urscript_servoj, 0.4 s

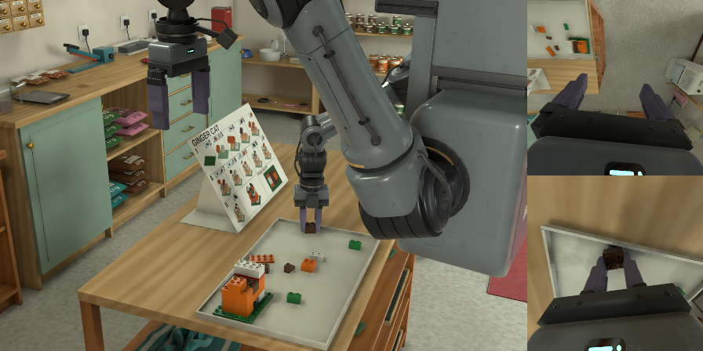R joints 90 48 -123 77 -57 7 -3, 518 -408 24, 0 0 -100, -83 -56 0, 31. L joints 161 23 -138 96 -81 60 139, 440 230 533, 0 0 -100, 0 100 0, 94. Torso joints 777. Base. Camera -202 997 831, 49 -78 -38, -85 -53 0
servoj([1.5641, 0.8377, -2.1554, 1.3469, -0.9965, 0.1193, -0.0462]) # right
rq_move(172) # right
servoj([2.8172, 0.4038, -2.4079, 1.6755, -1.4119, 1.0511, 2.4236]) # left
rq_move(0) # left
set_torso([0.777])
set_base([0.000, 0.000, 0.0000])

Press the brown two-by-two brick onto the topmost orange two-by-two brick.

servoj([1.5900, 0.8506, -2.1486, 1.3756, -1.0226, 0.1162, -0.0424]) # right
rq_move(254) # right
set_base([0.000, 0.000, -0.0002])
